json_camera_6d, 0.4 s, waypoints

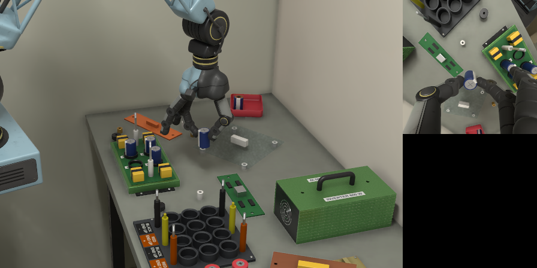R 8 -8 1668, -1 88 47, -90 -21 38, 22, tips 0 -23 175, 30 95 176, 0 23 177, -30 95 176. Base. Camera 922, 2 -88 -47
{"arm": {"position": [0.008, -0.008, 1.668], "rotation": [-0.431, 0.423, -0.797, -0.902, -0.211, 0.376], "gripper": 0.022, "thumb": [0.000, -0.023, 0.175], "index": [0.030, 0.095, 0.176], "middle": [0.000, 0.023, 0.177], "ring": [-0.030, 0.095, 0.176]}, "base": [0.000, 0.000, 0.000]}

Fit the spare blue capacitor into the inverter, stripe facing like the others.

{"arm": {"position": [-0.140, -0.040, 1.676], "rotation": [-0.398, 0.424, -0.813, -0.917, -0.201, 0.344], "gripper": 0.008, "thumb": [0.000, 0.006, 0.160], "index": [0.030, 0.095, 0.176], "middle": [0.000, -0.024, 0.151], "ring": [-0.030, 0.095, 0.176]}, "base": [0.000, 0.000, 0.000]}
